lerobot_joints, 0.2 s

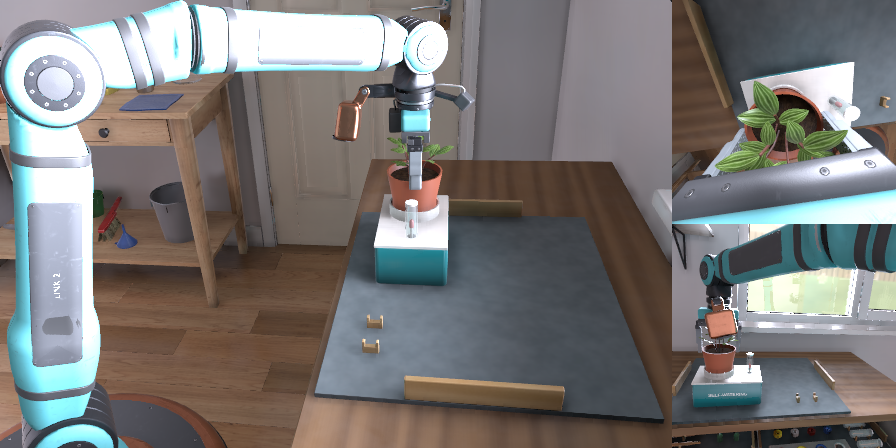R joints -46 7 92 0 80 -149, 530 483 174, 0 1 -100, 26 -97 0, 98. Camera 779 -525 633, -33 81 -48, 94 35 -6
{"j1.pos": -45.8, "j2.pos": 7.3, "j3.pos": 91.9, "j4.pos": 0.1, "j5.pos": 80.3, "j6.pos": -149.0, "grip.pos": 89}

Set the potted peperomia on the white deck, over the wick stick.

{"j1.pos": -45.8, "j2.pos": 7.3, "j3.pos": 92.4, "j4.pos": 0.1, "j5.pos": 79.8, "j6.pos": -149.0, "grip.pos": 85}
